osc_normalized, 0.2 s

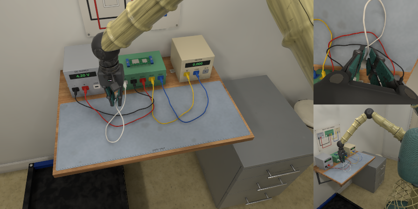R 823 -265 97, -1 -1 -100, 70 71 -2, 15. Camera 289 66 755, 46 -48 -75, -71 -70 1

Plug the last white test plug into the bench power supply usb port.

[0.279, 0.130, -0.041, 0.009, -0.002, 0.184, 0.99]
